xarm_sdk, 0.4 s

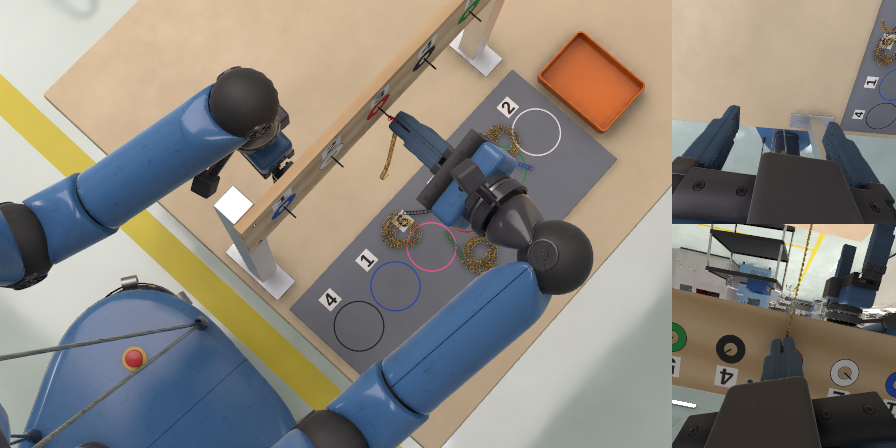R 562 -16 383, 0 95 -32, -92 -13 -38, 1. L 446 119 181, 0 0 -100, 0 -100 0, 94. Camera 290 -190 1480, 13 13 -98, 74 -67 0
right.set_servo_cartesian([562.2, -15.6, 382.9, -130.6, 60.2, -36.7])
right.set_gripper_position(12)
left.set_servo_cartesian([445.6, 118.8, 181.4, -180.0, 0.0, 0.0])
left.set_gripper_position(850)

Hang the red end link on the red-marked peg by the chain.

right.set_servo_cartesian([561.1, -5.9, 382.2, -130.6, 60.2, -36.8])
right.set_gripper_position(26)
left.set_servo_cartesian([445.5, 118.8, 181.4, -180.0, 0.0, 0.0])
